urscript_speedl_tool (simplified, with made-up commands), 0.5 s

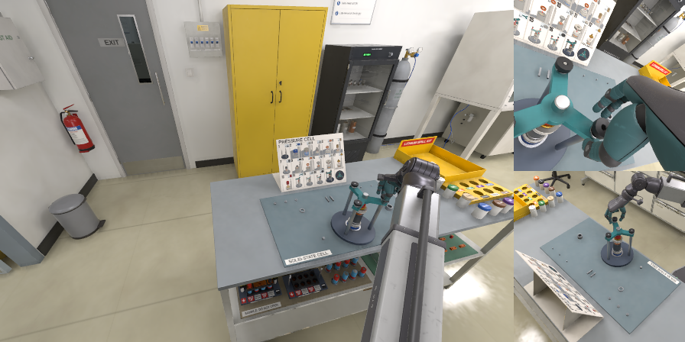R 500 535 595, 0 100 0, 29 0 96, 41, tips 15 20 122, 23 76 123, 6 76 123, -8 30 75, -18 31 67. Base. Camera 757, 0 57 82, 100 0 0

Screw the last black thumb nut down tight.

speedl(in_tool([-0.027, -0.027, 0.000, 0.02, 0.00, 0.00]), a=5)
rq_move(145)
set_thumb([0.000, 0.000, 0.000])
set_index([0.000, 0.000, 0.000])
set_middle([0.002, -0.002, 0.000])
set_ring([0.000, 0.001, 0.004])
set_little([-0.001, 0.002, 0.005])
set_base([0.000, 0.000, 0.000])
